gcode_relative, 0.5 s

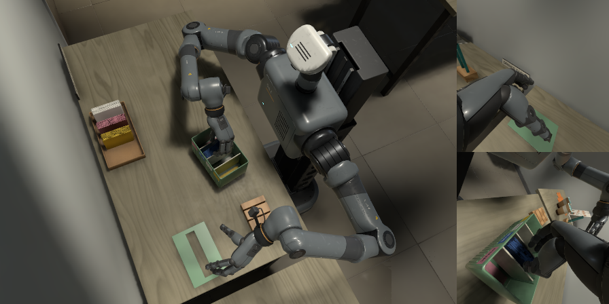R 329 -19 932, 32 5 -94, -30 95 -5, 33, tips 17 22 123, 26 71 125, 6 71 125, -15 71 121. L 477 332 1041, 54 -51 -67, -62 -78 10, 96, tips 17 13 122, 29 -106 123, 6 -107 125, -18 -107 121. Base. Camera 584 491 2158, -21 -35 -91, -92 39 6

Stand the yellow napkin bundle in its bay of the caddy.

T1 G91 G1 X59.0 Y-32.8 Z33.9 A0.1 B0.0 C-1.4 S38.5
T1 M100 (thumb) 0.7 -3.7 0.7
T1 M100 (index) 0.2 3.1 0.0
T1 M100 (middle) 0.0 2.7 0.8
T1 M100 (ring) -0.4 2.9 0.0
